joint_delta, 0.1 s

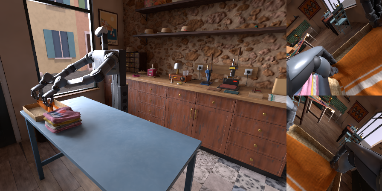R joints 46 43 -61 86 29 -45 51, 696 -122 115, 13 4 -99, 96 24 13, 0, tips 16 41 123, 24 48 124, 6 51 125, -13 48 121. L joints 54 40 -76 92 23 -66 85, 643 74 99, 5 1 -100, -99 -10 -5, 0, tips 15 -39 123, 24 -53 124, 6 -54 125, -13 -47 121. Torso joints 728. Base. Camera 837 1474 562, -64 -71 -30, -74 67 2

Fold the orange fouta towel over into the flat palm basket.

R510471492447502521488500t505532483i498481491m500488494r500500500 L502481499454514525484500t506465482i498519490m500512494r500500500 B500500500
